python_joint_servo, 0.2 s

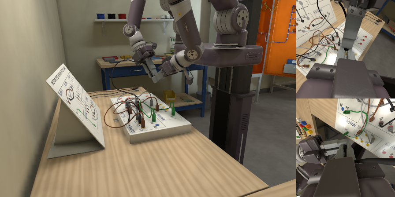R joints -20 43 0 118 56 42 -61, 339 44 1039, -29 48 -83, 43 -71 -56, 12. L joints 9 37 32 136 -55 -66 -24, 328 62 1019, 42 -69 -58, -85 -52 1, 12. Torso joints 835. Base. Camera 635 876 1210, -29 -90 -31, -95 32 -3
right.servo_j([-0.354, 0.745, -0.001, 2.057, 0.971, 0.725, -1.057])
right.gripper.move(0.012)
left.servo_j([0.159, 0.642, 0.561, 2.367, -0.965, -1.156, -0.425])
left.gripper.move(0.012)
torso.move(0.835)
base.move(0.000, 0.000, 0.000)

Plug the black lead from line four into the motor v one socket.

right.servo_j([-0.356, 0.744, -0.001, 2.058, 0.970, 0.723, -1.054])
right.gripper.move(0.000)
left.servo_j([0.158, 0.645, 0.561, 2.364, -0.965, -1.156, -0.424])
left.gripper.move(0.030)
